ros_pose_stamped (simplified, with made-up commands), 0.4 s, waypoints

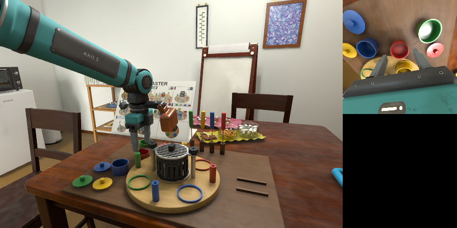R 562 -87 75, 0 0 -100, 100 3 0, 69. Camera 36 -459 359, 87 41 -27, 42 -91 -3
pose: {position: {x: 0.5622, y: -0.0869, z: 0.0751}, orientation: {x: 0.696, y: 0.718, z: -0.001, w: 0.000}}
gripper: {position: 0.0692}

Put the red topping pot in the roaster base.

pose: {position: {x: 0.5612, y: -0.0864, z: 0.0381}, orientation: {x: 0.695, y: 0.719, z: -0.001, w: 0.000}}
